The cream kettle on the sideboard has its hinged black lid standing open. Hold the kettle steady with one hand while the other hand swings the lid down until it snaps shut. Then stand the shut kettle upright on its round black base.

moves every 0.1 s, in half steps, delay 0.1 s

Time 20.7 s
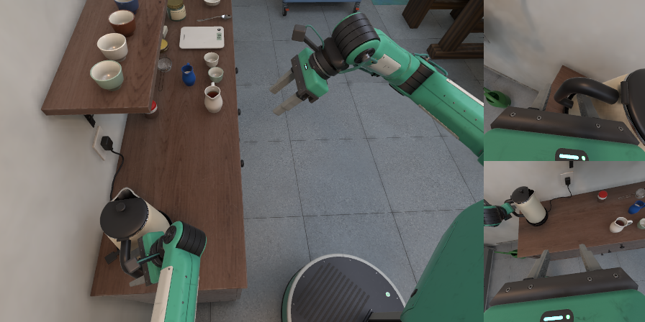C559 R520623367436577496494500600061e625633403 L434683278428567482468491594053e478622197

L558440514
L565432516
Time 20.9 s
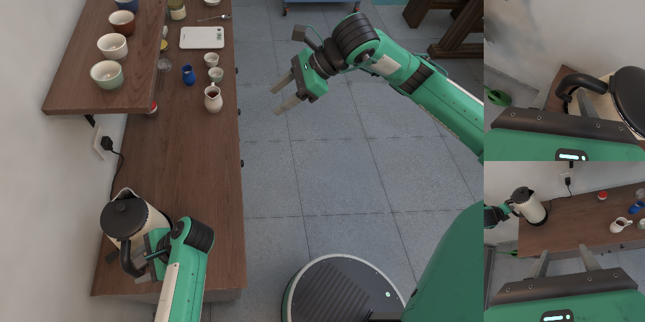C559 R520623367436577496494500600061e624634403 L439677279428567482468490594053e477620197

L566424517
L566426515
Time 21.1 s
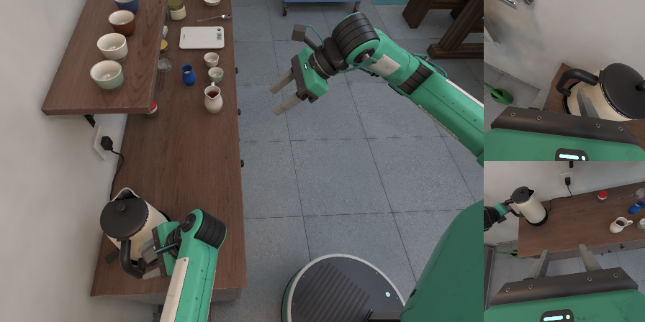C559 R520623367436577496494500600061e624633403 L446670281428567482468490594053e477618199

L563430514
L549446511
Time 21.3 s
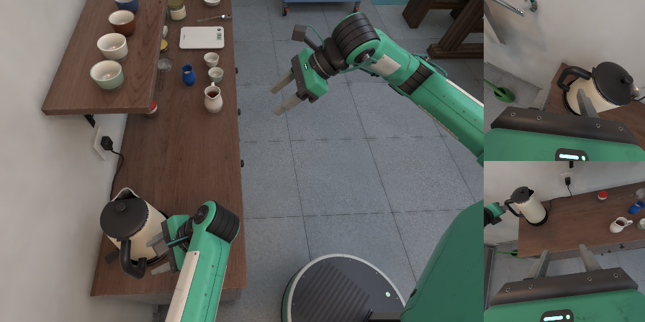C559 R520623367436577496494500600061e624633403 L452662282428567482468490594053e477615200

L532464508e498482521
L514482503
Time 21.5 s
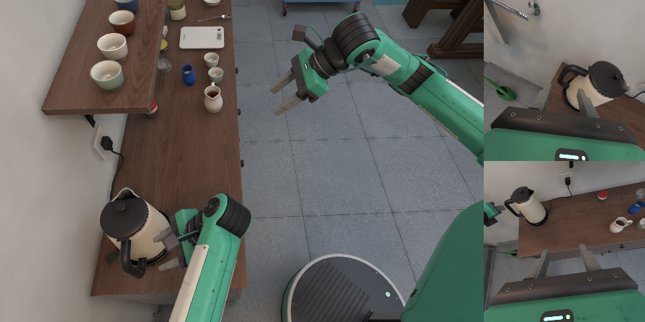C559 R520623367436577496494500600061e624633403 L456659283428567482468490594053e477614202

L506492500
hold
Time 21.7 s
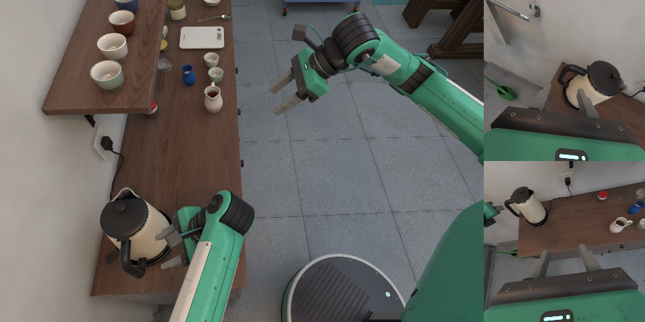C559 R520623367436577496494500600061e624633403 L456658283428567482468491594053e477613202

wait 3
L503498497
hold
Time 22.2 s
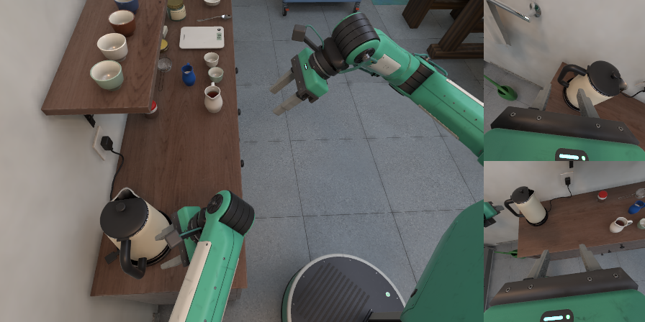C559 R520623367436577496494500600061e624633403 L456658283428567482468491594053e477613202

hold
L501498499
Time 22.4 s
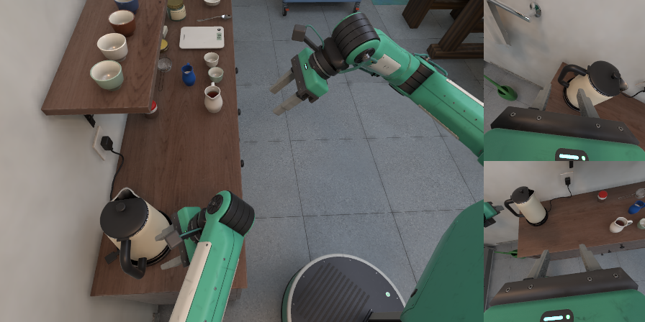C559 R520623367436577496494500600061e624633403 L456658283428567482468491594053e477613202

hold
hold
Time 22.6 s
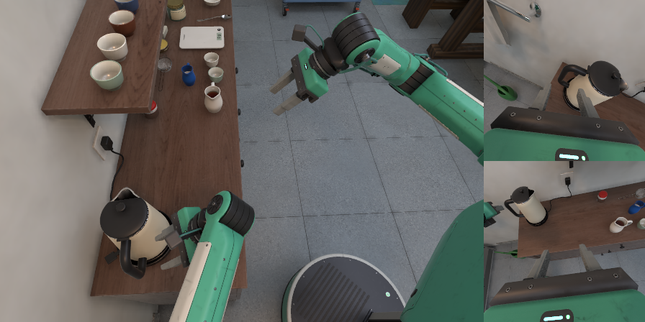C559 R520623367436577496494500600061e624633403 L456658283428567482468491594053e477613202

hold
hold
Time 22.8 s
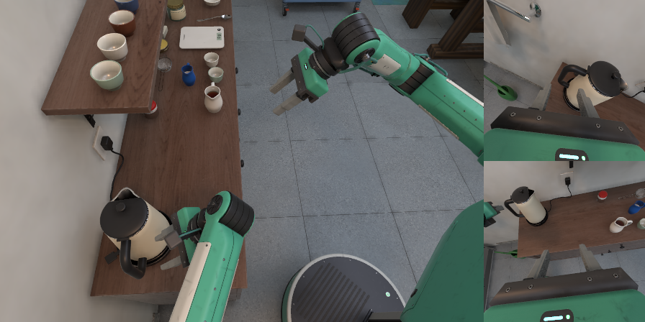C559 R520623367436577496494500600061e624633403 L456658283428567482468491594053e477613202

hold
hold
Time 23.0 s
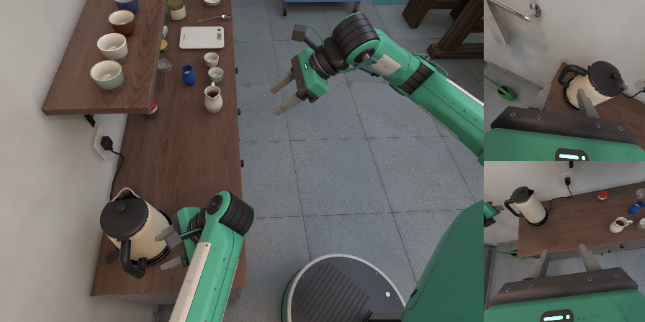C559 R520623367436577496494500600061e624633403 L456658283428567482468491594053e477613202

hold
L503498500
done
